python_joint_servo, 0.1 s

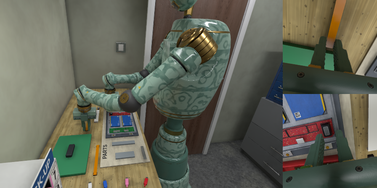R joints 31 7 -46 83 68 -122 -17, 418 -65 50, 0 0 -100, 97 23 0, 22. L joints 45 8 -49 57 67 -102 -12, 508 121 30, 1 0 -100, -97 -24 -1, 15. Torso joints 475. Base. Camera 215 784 549, 1 -92 -40, -100 -3 6
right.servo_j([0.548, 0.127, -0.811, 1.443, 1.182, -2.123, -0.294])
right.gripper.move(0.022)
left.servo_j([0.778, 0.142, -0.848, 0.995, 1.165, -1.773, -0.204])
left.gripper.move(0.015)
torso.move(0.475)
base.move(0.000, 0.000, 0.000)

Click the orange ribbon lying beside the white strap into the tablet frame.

right.servo_j([0.615, 0.149, -0.776, 1.343, 1.193, -2.067, -0.407])
right.gripper.move(0.026)
left.servo_j([0.657, 0.223, -0.849, 1.316, 1.230, -1.959, 0.017])
left.gripper.move(0.008)
